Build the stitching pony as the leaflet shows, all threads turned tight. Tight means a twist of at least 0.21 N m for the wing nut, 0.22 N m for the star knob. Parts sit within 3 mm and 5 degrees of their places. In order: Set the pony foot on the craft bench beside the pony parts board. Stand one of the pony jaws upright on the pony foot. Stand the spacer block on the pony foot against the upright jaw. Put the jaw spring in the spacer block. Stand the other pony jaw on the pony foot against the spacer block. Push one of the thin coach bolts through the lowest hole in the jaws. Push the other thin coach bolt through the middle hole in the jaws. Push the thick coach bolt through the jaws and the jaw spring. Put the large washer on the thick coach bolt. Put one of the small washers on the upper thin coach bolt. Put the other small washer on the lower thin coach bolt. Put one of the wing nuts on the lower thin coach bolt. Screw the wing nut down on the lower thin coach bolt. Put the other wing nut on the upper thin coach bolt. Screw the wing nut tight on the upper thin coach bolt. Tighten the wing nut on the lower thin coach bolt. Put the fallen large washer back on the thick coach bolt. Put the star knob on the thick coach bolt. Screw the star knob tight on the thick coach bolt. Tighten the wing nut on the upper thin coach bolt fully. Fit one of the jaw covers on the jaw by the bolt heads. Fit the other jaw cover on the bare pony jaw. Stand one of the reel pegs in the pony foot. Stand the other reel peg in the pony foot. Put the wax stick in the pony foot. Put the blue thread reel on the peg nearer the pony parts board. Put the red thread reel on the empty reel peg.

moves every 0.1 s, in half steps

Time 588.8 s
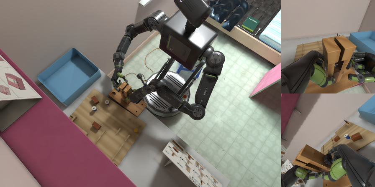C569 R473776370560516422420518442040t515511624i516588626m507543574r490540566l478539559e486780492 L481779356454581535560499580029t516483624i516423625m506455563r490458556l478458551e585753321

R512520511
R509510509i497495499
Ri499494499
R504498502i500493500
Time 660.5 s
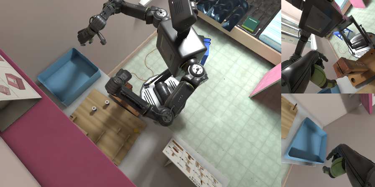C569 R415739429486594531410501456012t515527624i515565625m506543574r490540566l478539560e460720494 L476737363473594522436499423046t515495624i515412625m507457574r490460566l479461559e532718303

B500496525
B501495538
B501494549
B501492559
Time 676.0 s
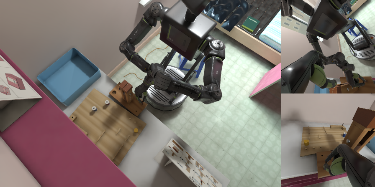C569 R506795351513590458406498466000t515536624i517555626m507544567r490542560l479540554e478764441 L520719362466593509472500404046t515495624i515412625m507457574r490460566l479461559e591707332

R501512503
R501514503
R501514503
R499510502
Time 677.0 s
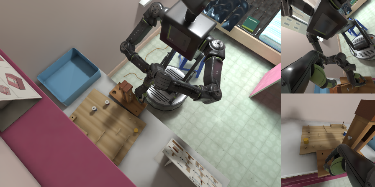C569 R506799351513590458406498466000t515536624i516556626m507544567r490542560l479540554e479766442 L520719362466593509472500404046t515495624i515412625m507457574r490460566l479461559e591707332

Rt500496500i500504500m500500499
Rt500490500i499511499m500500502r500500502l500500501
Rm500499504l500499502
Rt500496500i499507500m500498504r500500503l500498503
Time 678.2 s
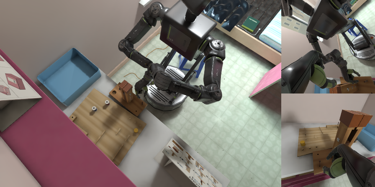C569 R505790361513588454404500473013t515528624i515567626m506543574r490541565l478539559e476765445 L520719362466593510472500404046t515495624i515412625m507457574r490460566l479461559e591707332

R453480590490522492500e466508575
R431482576492520493500e461498579
R421484566496516495500e460488581
R415484559497516496500e461482579
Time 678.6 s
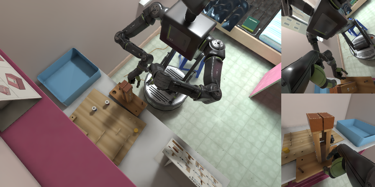C569 R490786377509585448401503486013t515528624i515567626m506544574r490540566l478539559e468765462 L519719362466593509472500404046t515495624i515412625m507457574r490460566l479461559e591708332

R414482553497516496500e466476579
R413482550496514498500e470472579
R410480549496512498500e473466579
R409482546498512499500e478466574
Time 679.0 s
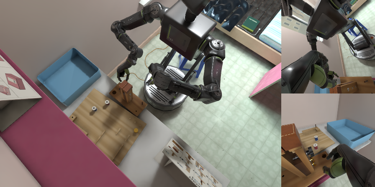C569 R470783387506583445400505497013t515528624i515567626m506544574r490540566l478539559e461759480 L519719362466593509472500404046t515495624i515412625m507457574r490460566l479461559e591707332

R410482544498512499500e483464568
R409484541498512499500e488462564
R407484540500512500500e491462559
R407482540500512500500e494464553
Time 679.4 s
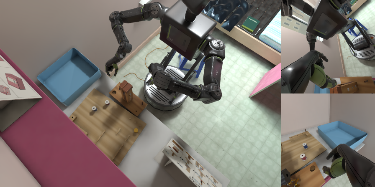C569 R450780396501583444400505506013t515528624i515567626m506544574r490540566l478539559e459751494 L519719362466593509472500404046t515495624i515412625m507457574r490460566l479461559e591707332

R409482541500514500500e496466545
R410482540500514500500
R408482539500512500500
R408482539503512499500
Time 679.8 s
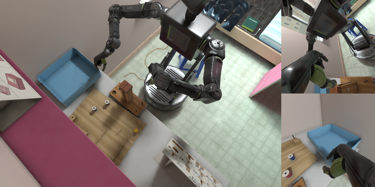C569 R429776405497583444401506515013t515528624i515567626m506544574r490540566l478539559e458744503 L519719362466594509472500404046t515495624i515412625m507457574r490460566l479461559e591707332

R408484539503512499500
R407484536502514501500
R407484536504514502500
R407484536504514502500e495486497
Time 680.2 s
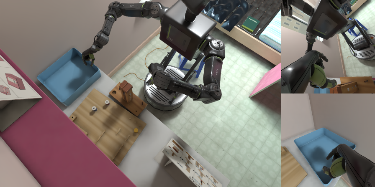C569 R408774413491584447403506525013t515528624i515567626m506544574r490540566l478539559e458740506 L519719363466594509472500404046t515495624i515412625m507457574r490460566l479461559e591707332

R407486536504514500500e492488489
R408486534506514501500e491492479
R408488531508516502500
R405490528511518501500
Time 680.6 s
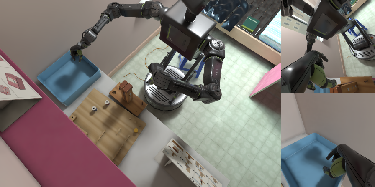C569 R387772421486587453407504536013t515528624i515567626m506544574r490540566l478539559e456738502 L519719363466594509472499404046t515495624i515412625m507457574r490460566l479461559e591707332

R406494522512520500500
R416496516513520500500
R432496511513518500500
R459496505509514500500
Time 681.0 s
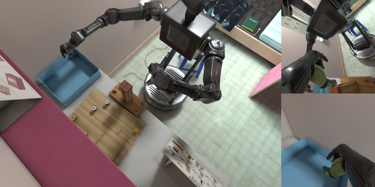C569 R369772425481591463412502548013t515528624i515567626m506544574r490540566l478539559e453738488 L519719362466594509472500404046t515495624i515412625m507457574r490460566l479461559e591708332

R486496501
hold
hold
hold
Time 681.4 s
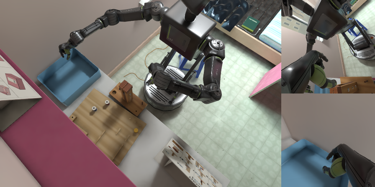C569 R368772425480591464413501549013t515528624i515567626m506544574r490540566l478539559e453737485 L519719363466594509472499404046t515495624i515412625m507457574r490460566l479461559e591707332

R503498499
hold
R506496497
hold
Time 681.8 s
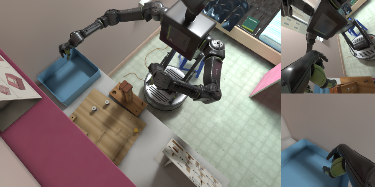C569 R369772424480591464413501549013t515528624i515567626m506544574r490540566l478539559e453738485 L519719362466594509472500404046t515495624i515412625m507457574r490460566l479461559e591708332

hold
hold
B501500503
B507499514
B515497529
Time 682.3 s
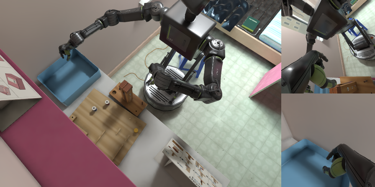C569 R369771421480591463412501548013t515528624i515567626m506544574r490540566l478539559e452738482 L520719362466594509474499403046t515495624i515412625m507457574r490460566l479461559e592708332

B522496545
B528495557
B533494565
B535494569
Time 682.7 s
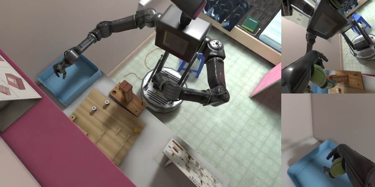C569 R367772380487591461406501533013t515528624i515567626m506544574r490540566l478539559e439738454 L526719345465594503490500401046t515495624i515412625m507457574r490460566l479461559e602708328

B535495569
B532496563
B527496555
B521496543
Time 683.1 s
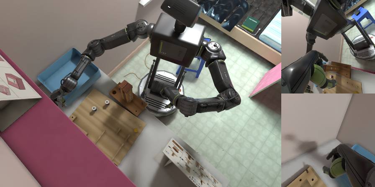C569 R374772331495591459401501515013t515528624i515567626m506544574r490540566l478539559e431738419 L537719327465594497509500400046t515495624i515412625m507457574r490460566l479461559e615708326

B514497528
R501496507
hold
hold
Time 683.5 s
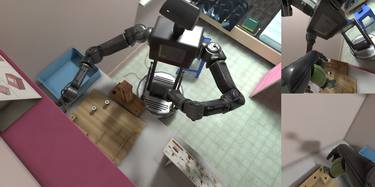C569 R377772319496591459401501510013t515528624i515567626m506544574r490540566l478539559e430738410 L540719324465594495514500401046t515495624i515412625m507457574r490460566l479461559e618707325

hold
hold
hold
hold
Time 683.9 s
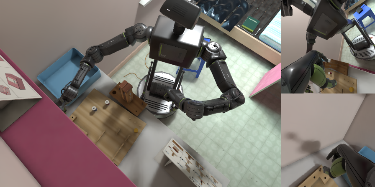C569 R377772319497591459401501510013t515528624i515567626m506544574r490540566l478539559e430738409 L540719324465594495514500401046t515495624i515412625m507457574r490460566l479461559e618708325

hold
hold
hold
R501516502
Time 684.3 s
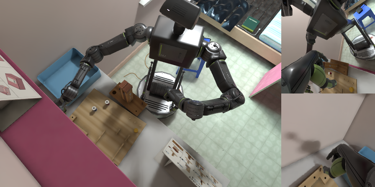C569 R377772320497591459400501510013t515528624i515567626m506544574r490540566l478539559e430738409 L540719324465594495514499401046t515495624i515412625m507457574r490460566l479461559e618708325

R499540498
R499558498
R497562500
R497552502
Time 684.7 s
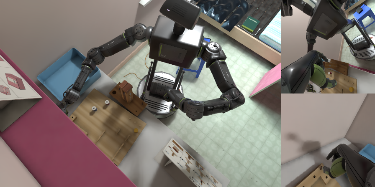C569 R377783319497591459400501510013t515528624i515567626m506544574r490540566l478539559e431742409 L540719324465594495514500401046t515495624i515412625m507457574r490460566l479461559e618708325

R498538501
R501518502
hold
hold
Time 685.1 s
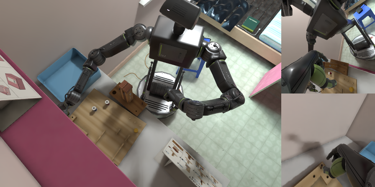C569 R376789319496591459401501510013t515528624i515567626m506544574r490540566l478539559e432744408 L540719324465594495514500401046t515495624i515412625m507457574r490460566l479461559e618708325

hold
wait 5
R506508491
R508522481500496500500
R508528481
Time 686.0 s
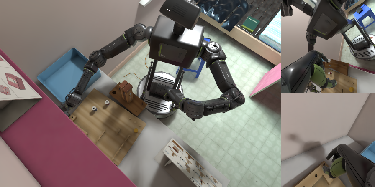C569 R377792317497591459400501508013t515528624i515567626m506544574r490540566l478539559e434745406 L540719324465594495514499401046t515495624i515412625m507457574r490460566l479461559e618708325

R506526491
R504522499
R502518503
R502508503
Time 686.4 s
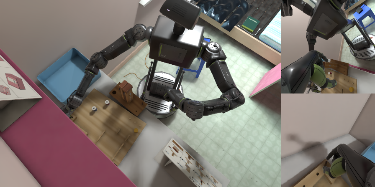C569 R377797316497591459400501508013t515528624i515567626m506544574r490540566l478539559e435747404 L540719324465594495514500401046t515495624i515412625m507457574r490460566l479461559e618707325

R503500500
hold
hold
Rt500504500i500495500
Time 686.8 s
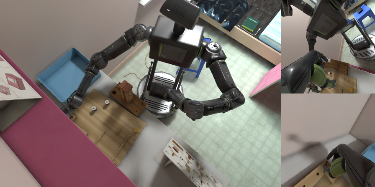C569 R377797316497591459400501508013t515528624i515567626m506544574r490540566l478539559e435747404 L540719324465594495514500401046t515495624i515412625m507457574r490460566l479461559e618707325

hold
Ri500494500
Rt500503501i500494500
Rt500503501i501494500
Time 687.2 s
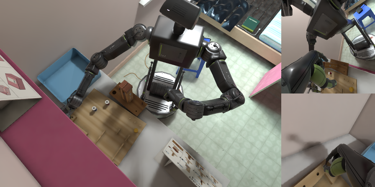C569 R377797316497591459400501508005t515532625i516560626m506544574r490540566l478539559e436747404 L540719324465594495514500401046t515495624i515412625m507457574r490460566l479461559e618707325

Rt500504500
Rt500502499i500497499
Rt500507498i500494498m500500499r500500499l501501499
R502494503t500509497i501491497m500500497r500500497l501501497
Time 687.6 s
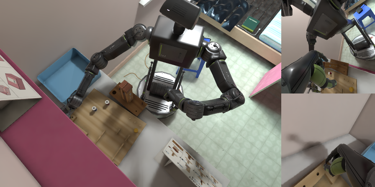C569 R377797316497591459400501508000t515536624i516555625m506544574r490540565l479539559e436747404 L540719324465594495514500401046t515495624i515412625m507457574r490460566l479461559e618707325

R502482503t501509498
R503468500m500500497r500500497
R503460500t501507498m500500497r500500497l500500498
R502456503m500500497l501501498
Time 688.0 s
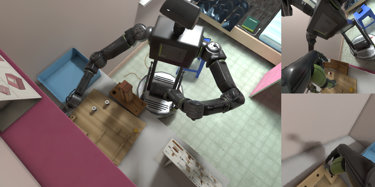C569 R377791316497591459400501508000t515537624i516555625m506544570r490540561l479540555e435745404 L540719324465594495514500401046t515495624i515412625m507457574r490460566l479461559e618707325

R502448503m500500497r500500497l501501498e491476502
R501438502m500500497r500500497l500501498
R503434500
R504440502m500500497r500501498l500500498
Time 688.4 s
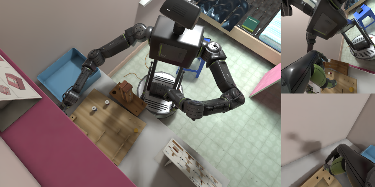C569 R377779315497591459400501508000t515536624i516555625m506544567r490540558l479541553e432740405 L540719324465594495514500401046t515495624i515412625m507457574r490460566l479461559e618707325

R504464502
R501486502
Rt501507498m500501498r499501499l500501499
hold
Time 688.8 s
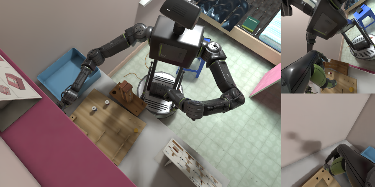C569 R377776316497591459400501508000t515536624i516555625m506545564r490542557l479541552e432739405 L540719324465594495514500401046t515495624i515412625m507457574r490460566l479461559e618707325

hold
Rm500500499r500501499 B499506495
B496517485
B493529475
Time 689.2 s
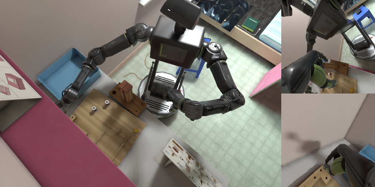C569 R377777320497591459401501511000t515536624i516555625m506545563r490542556l478542551e435739407 L540719324465594496511499401046t515495624i515412625m507457574r490460566l479461559e619707324

B491540466
R513490503 B490550459
B488557452
B488561448
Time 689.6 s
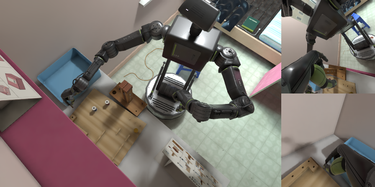C569 R389776342491591460403501524000t515536624i516555625m506545563r490542556l478542551e454739420 L552719324464593500498500400046t515495624i515412625m507457574r490460566l479461559e628708315

B488563446
B488563446
B488560448
B489556452
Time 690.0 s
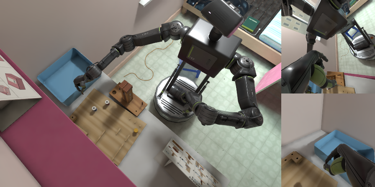C569 R404776366484591462408501539000t515536624i516555625m506545563r490542556l478542551e481739432 L561719322465593506482500402046t515495624i515412625m507457574r490460566l479461559e635707301

B490549459
B491539467
B493528476
B496516486
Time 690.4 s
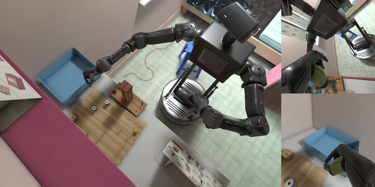C569 R415775378481591463412500547000t515536624i516555625m506545563r490542556l478542551e499739438 L568719320465593509473500404046t515495624i515412625m507457574r490460566l479461559e639707291

hold
hold
hold
hold
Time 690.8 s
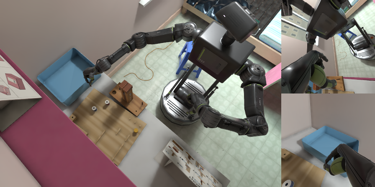C569 R414777379481591463412501548000t515536624i516555625m506545563r490542556l478542551e501739438 L566719321466594509473500404046t515495624i515412625m507457574r490460566l479461559e639707291

hold
hold
hold
hold
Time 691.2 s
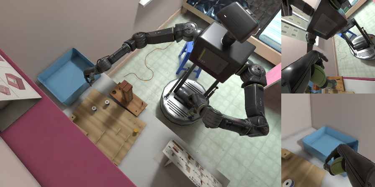C569 R414776379481591463412501548000t515536624i516555625m506545563r490542556l478542551e501739438 L568719321466593509473500404046t515495624i515412625m507457574r490460566l479461559e639707291

hold
hold
R517472507497494496500
R531446515495488493500
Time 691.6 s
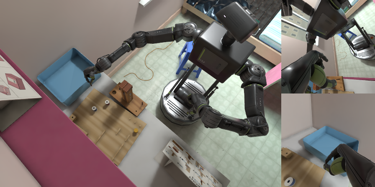C569 R416773379484591462411503545000t515536624i516555625m506545563r490542556l478542551e501739440 L567719321466594509473500404046t515495624i515412625m507457574r490460566l479461559e639707291

R546430521492484489500
R561426518493480487500
R574430511493480487500
R584442505493482487500
